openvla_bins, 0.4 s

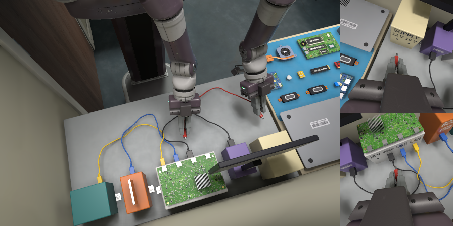R 50 56 751, 4 87 49, -100 6 -2, 10. L 311 -12 774, 29 81 51, -90 41 -15, 10. Base. Camera 813, -1 -35 -94

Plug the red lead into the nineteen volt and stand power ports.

141 145 126 128 119 107 0 143 144 125 129 135 146 0 128 128 128
